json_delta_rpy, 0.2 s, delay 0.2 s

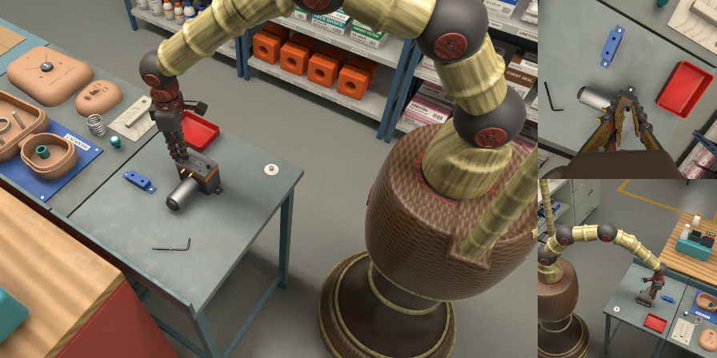R 713 123 115, 0 0 -100, 33 -95 0, 16. Base. Camera 198 716 1017, 23 -54 -81, -92 -39 -1

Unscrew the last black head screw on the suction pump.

{"arm": {"position": {"x": -0.8, "y": -3.3, "z": 0.2}, "rotation": {"roll": -0.3, "pitch": 0.0, "yaw": -24.9}}}
